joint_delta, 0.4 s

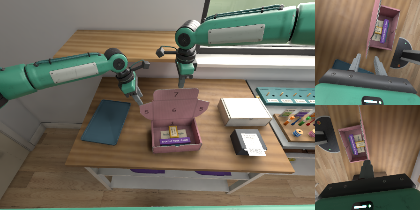R joints 110 26 -115 94 108 -73 -32, 612 -105 316, 0 0 -100, 100 6 0, 0. L joints 84 34 -91 97 94 -70 -25, 602 74 244, 0 -33 -95, -100 -7 3, 40. Torso joints 727. Base. Head -1 49. Camera 135 -1 735, 66 -1 -75, -1 -100 0

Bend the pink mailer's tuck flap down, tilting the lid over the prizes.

R490504496513486511511500 B500500500
